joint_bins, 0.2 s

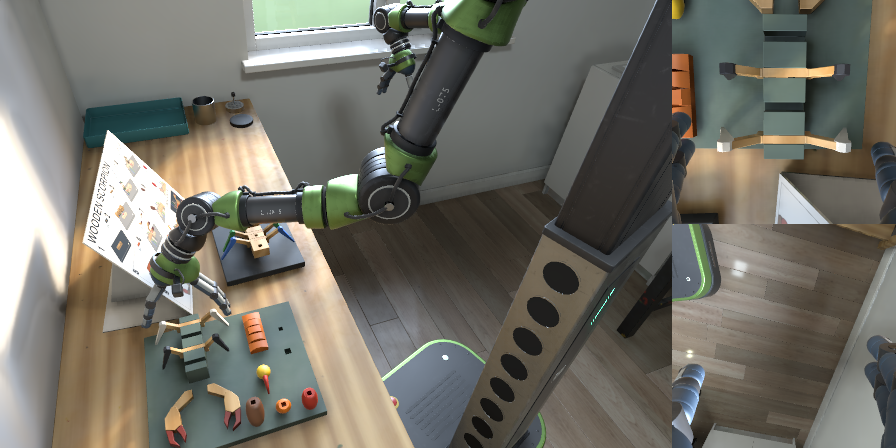R joints 4 51 25 -3 -115 -4, 646 -265 208, 0 0 -100, 100 0 0, 126, tips 0 -75 146, 12 74 147, -12 74 147. L joints 47 9 73 -28 -49 -153, 359 616 91, -20 8 -98, 41 91 -1, 126, tips 0 80 143, 12 -80 144, -12 -79 144. Torso joints 822. Base. Camera -266 764 851, 57 -49 -66, -63 -77 3

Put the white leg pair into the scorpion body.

128 128 128 128 128 128 255 128 128 128 128 128 128 128 128 128 128 129 123 126 132 130 255 128 125 130 128 132 130 128 133 130 128 128 128 128
